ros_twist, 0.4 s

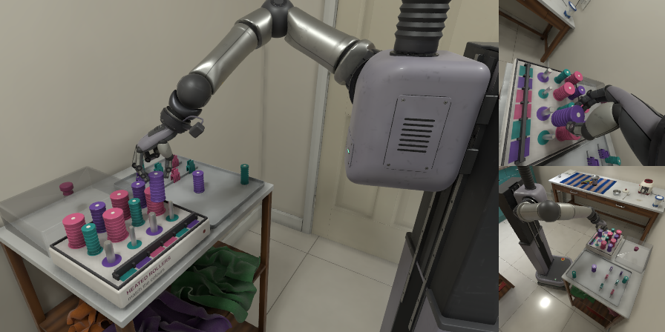R 520 -11 186, -1 -1 -100, 92 38 -1, 26, tips 13 20 104, 21 58 105, 5 59 105, -8 36 47. Base. Camera 200 563 521, 17 -88 -45, -98 -19 1

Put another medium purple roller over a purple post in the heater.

twist: {linear: {x: 0.079, y: 0.212, z: -0.007}, angular: {x: 0.00, y: 0.00, z: 0.00}}
gripper: {position: 0.011}
thumb: {thumb_x: 0.000, thumb_y: 0.000, thumb_z: 0.000}
index: {index_x: 0.000, index_y: 0.000, index_z: 0.000}
middle: {middle_x: 0.000, middle_y: 0.000, middle_z: 0.000}
ring: {ring_x: 0.000, ring_y: 0.000, ring_z: 0.000}
cmd_vel: {linear: {x: 0.000, y: 0.000}, angular: {z: 0.000}}
